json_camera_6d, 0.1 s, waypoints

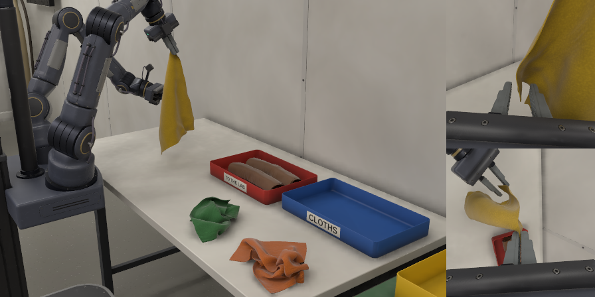R -173 -350 1882, 42 73 54, 72 -63 30, 2. L -169 -187 2034, 94 31 -13, -23 32 -92, 28. Base. Camera 1504, -2 -94 -33
{"right": {"position": [-0.173, -0.350, 1.882], "rotation": [-0.553, -0.265, 0.790, 0.722, -0.625, 0.296], "gripper": 0.002}, "left": {"position": [-0.169, -0.187, 2.034], "rotation": [0.242, -0.895, -0.376, -0.232, 0.323, -0.918], "gripper": 0.028}, "base": [0.000, 0.000, 0.000]}

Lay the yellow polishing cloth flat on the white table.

{"right": {"position": [-0.173, -0.350, 1.882], "rotation": [-0.553, -0.265, 0.790, 0.722, -0.625, 0.296], "gripper": 0.000}, "left": {"position": [-0.170, -0.187, 2.034], "rotation": [0.242, -0.892, -0.383, -0.246, 0.325, -0.913], "gripper": 0.000}, "base": [0.000, 0.000, 0.000]}
